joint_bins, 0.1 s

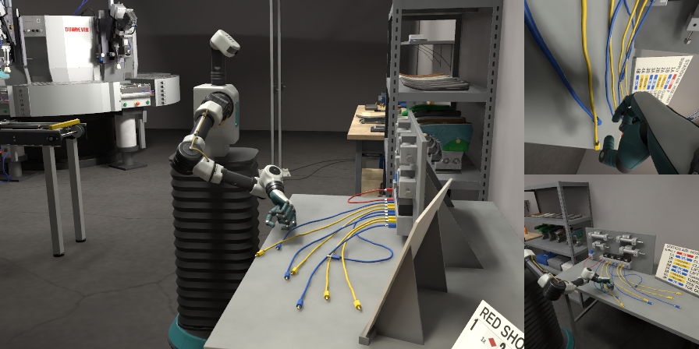R joints -27 63 106 -4 -75 37, 305 -626 54, -34 -71 -62, 92 -38 -7, 13, tips 18 27 106, 18 67 107, 6 43 74, -10 40 66, -21 39 60. Torso joints 373. Base. Camera 477 -2392 651, -12 97 -22, 99 12 -1

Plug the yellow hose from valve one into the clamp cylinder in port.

128 128 129 128 127 128 36 128 128 128 128 128 128 128 128 128 128 128 128 128 128 128 128 130 113 124
